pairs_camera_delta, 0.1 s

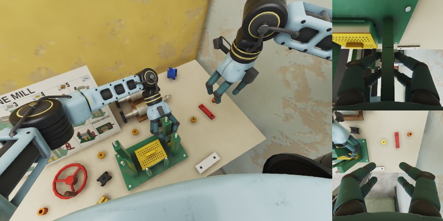R 171 -58 465, 0 50 87, 88 -41 24, 48, tips 19 -32 131, 19 32 131, -19 31 131, -19 -32 131. L 10 95 580, 36 91 21, 88 -41 23, 25, tips 19 21 131, 19 -21 131, -19 -9 127, -19 9 128. Base. Camera 651, 0 -50 -87

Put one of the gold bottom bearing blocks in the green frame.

R: grip=-1 index index_x=+0 index_y=+0 index_z=+0 middle middle_x=+0 middle_y=+0 middle_z=+0 ring ring_x=+0 ring_y=+0 ring_z=+0 | L: position x=+0 y=+0 z=+0 grip=-15 thumb thumb_x=+0 thumb_y=-4 thumb_z=-1 index index_x=+0 index_y=+6 index_z=-2 middle middle_x=+0 middle_y=+1 middle_z=-1 ring ring_x=+0 ring_y=+0 ring_z=+0 | base forward=+0 left=+0 turn_left=+0.0
